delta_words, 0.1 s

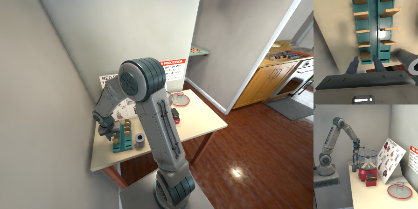R -268 594 359, -1 100 1, 98 0 21, 44. Base. Camera 684, 0 66 75, 100 0 0

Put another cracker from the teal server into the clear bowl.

R down 13 ccw 1 B500500500
